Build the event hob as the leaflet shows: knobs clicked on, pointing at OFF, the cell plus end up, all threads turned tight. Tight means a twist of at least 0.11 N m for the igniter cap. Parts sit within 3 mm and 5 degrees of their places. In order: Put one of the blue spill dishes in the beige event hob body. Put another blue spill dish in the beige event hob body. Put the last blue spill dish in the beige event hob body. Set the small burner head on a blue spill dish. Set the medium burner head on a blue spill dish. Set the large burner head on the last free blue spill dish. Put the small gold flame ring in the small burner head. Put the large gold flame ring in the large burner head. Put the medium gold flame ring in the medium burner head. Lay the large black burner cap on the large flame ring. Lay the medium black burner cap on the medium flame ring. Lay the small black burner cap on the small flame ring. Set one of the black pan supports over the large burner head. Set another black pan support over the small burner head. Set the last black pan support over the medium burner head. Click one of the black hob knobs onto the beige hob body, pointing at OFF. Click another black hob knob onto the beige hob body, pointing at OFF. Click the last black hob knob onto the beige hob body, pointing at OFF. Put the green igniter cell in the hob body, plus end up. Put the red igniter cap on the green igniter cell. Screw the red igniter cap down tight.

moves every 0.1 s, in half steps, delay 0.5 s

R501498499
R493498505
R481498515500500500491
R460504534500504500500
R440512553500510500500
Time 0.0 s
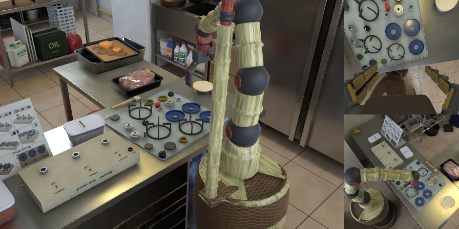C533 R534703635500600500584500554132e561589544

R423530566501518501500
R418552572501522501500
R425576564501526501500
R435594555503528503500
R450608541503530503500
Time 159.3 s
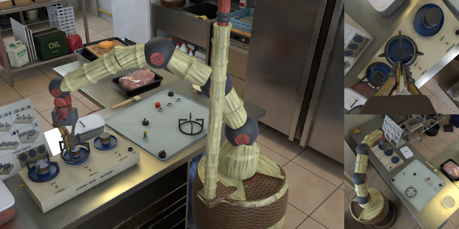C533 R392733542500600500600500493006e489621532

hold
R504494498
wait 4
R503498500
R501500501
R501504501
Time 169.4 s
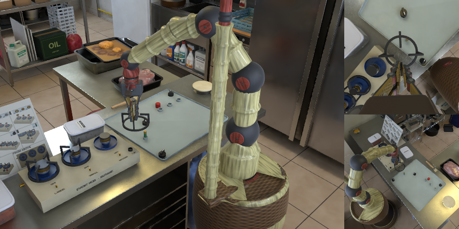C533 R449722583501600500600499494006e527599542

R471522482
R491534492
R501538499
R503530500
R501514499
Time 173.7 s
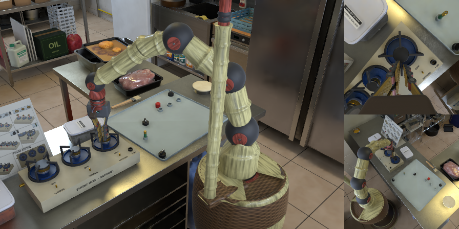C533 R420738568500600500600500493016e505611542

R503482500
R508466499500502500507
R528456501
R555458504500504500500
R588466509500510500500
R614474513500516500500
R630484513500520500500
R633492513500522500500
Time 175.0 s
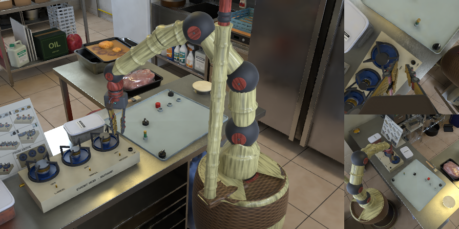C533 R446728571499600500598501481023e530598538

R583584509500520497500
R551588505501514499500
R529580504501510499500
R513558501
R508536499
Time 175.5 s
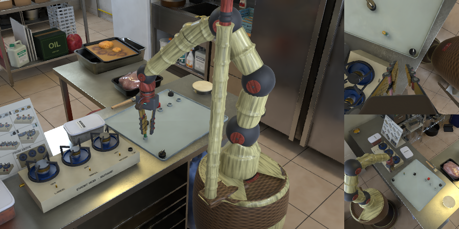C533 R477734575499600500592501461023e545595536

R504514498
hold
hold
hold
hold
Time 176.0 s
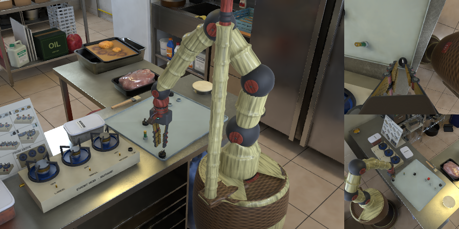C533 R486754576500600500588500452023e538601542

R503506500
R504516498500498500500
R504526498
R503528500500498500477
R503522500
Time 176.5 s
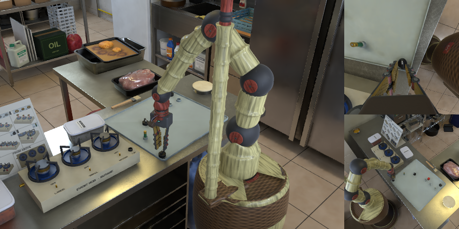C533 R487755576500600500588500452023e538601542

R504514498
R504506498
hold
hold
hold
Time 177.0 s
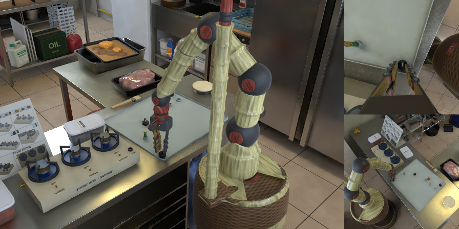C533 R487762576500600500588500453023e534604545

hold
R503480500
R503458500500498500500
R500424497501496501500
R494402492500494500500
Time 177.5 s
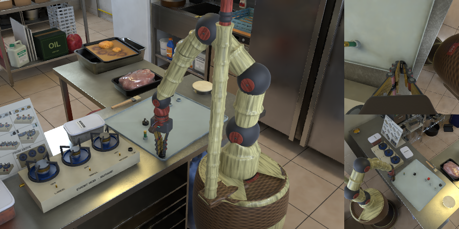C533 R487763576500600500589500453010e533604545

R475392480500488500500
R454400467499480499500
R425424452499474499500
R403448438499470499500
R392474429499466499500
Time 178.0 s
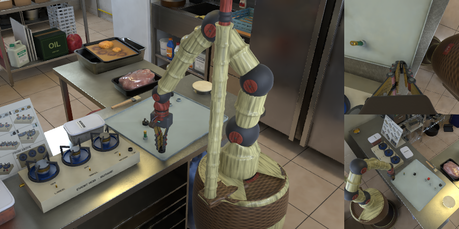C533 R486750575499600501590501456009e542599539

R388488425497462500500
R389496423496460502500
R386496423497458503500
R388498425497456503500
R386498423499456501500
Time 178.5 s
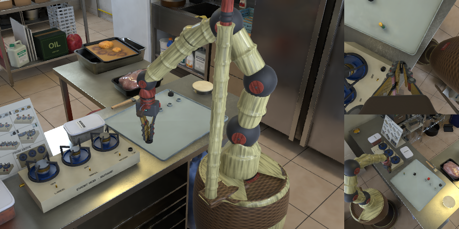C533 R467733563501600501597500476009e541595533

R386498423499456501500
R386498423500458503500
R389500423497458503500
R386500423497460503500
R386502423499462501500
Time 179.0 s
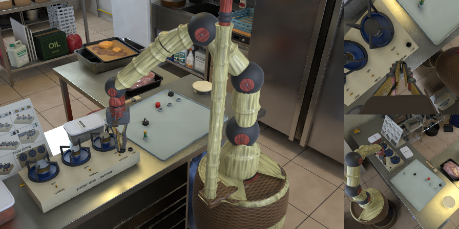C533 R439733544501600500599499512009e522601530

R386506423500464503500
R391510425500468503500
R395512429497472503500
R408516438497478503500
R427520449500484503500
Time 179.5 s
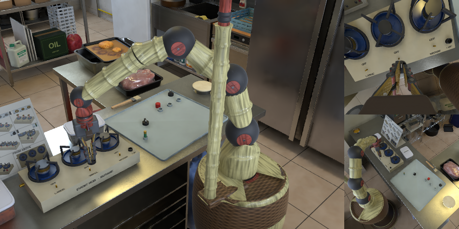C533 R410734525501600500589499546009e501612524

R456524469500492503500
R479520484
R496512496
R501502499
hold
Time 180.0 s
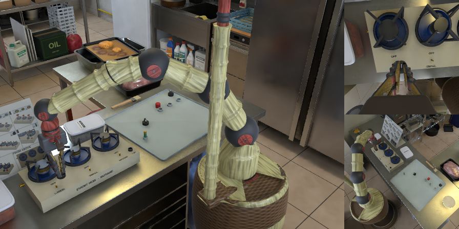C533 R385738508501600500577499564009e483627516

hold
hold
hold
hold
hold
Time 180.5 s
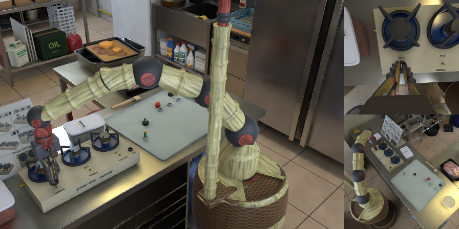C533 R382741506500600500576500565009e480631515

hold
hold
R506496500
hold
hold
R503494500
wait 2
R507496498
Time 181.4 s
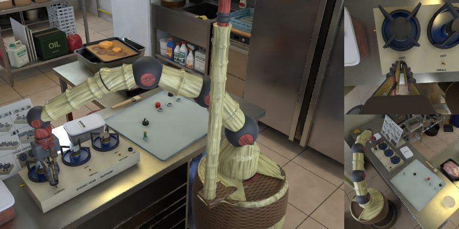C533 R382741506500600500576500565009e480631515

R510496495
R514496493
R510500495
R507504498
R503508500
R503508500
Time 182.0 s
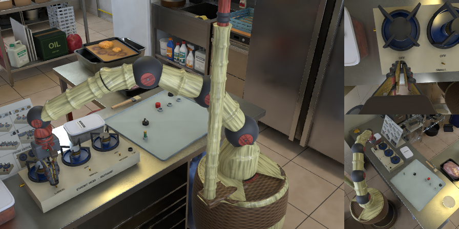C533 R382741506500600500576500565009e480630515

R503508500
R504506498
R504510498
R503512500
R503508500
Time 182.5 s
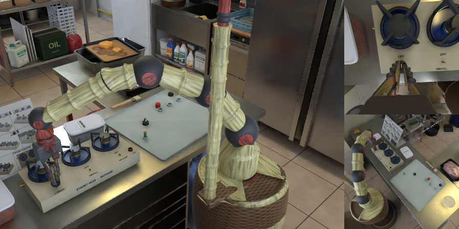C533 R383743505500600500576500565009e480630515

R503504500
R503506500
R503510500
R503514500
R503520500
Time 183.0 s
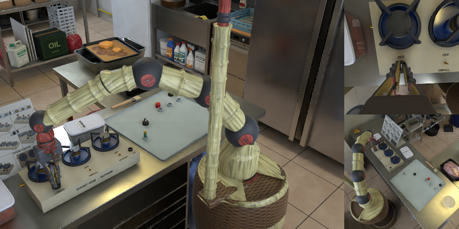C533 R383746505500600500576500565009e480632515

hold
hold
R503504500
R503490500
R503488500
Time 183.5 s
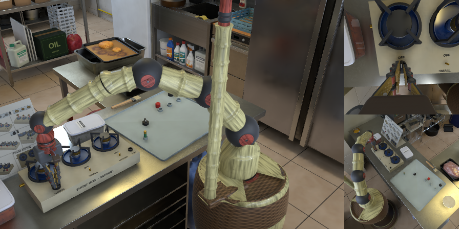C533 R383746505500600500576500565009e479633515

hold
hold
R503486500
R503484500
hold
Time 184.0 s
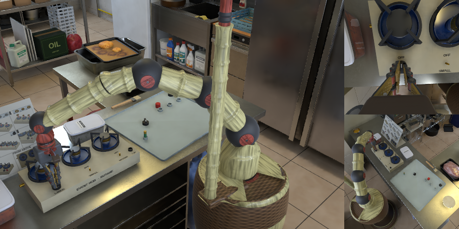C533 R384746505501600500576500565009e479632515

hold
hold
R503488500500500500511
R503492500
hold
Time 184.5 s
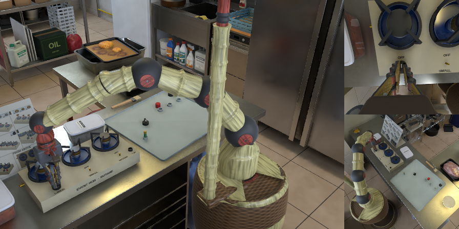C533 R384746505500600500576500565009e480631515

hold
hold
hold
hold
hold
hold
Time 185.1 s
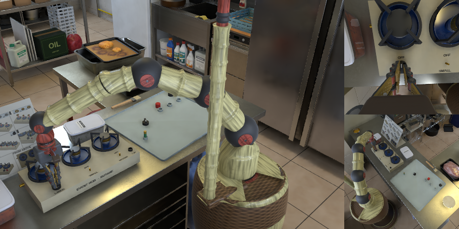C533 R383746505500600500576500565012e480631515

hold
R506478500
R507458504501498501503
R516438522500492503500
R531436546500482500500
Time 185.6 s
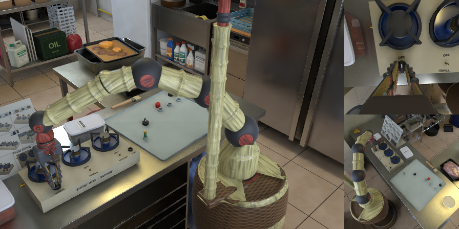C533 R383746505500600500576500565020e479632515

R549440578500470500500
R563450601500460500500
R572462615501450499500
R572470617501444499500
R572480617501438499500
R571484619501434499500
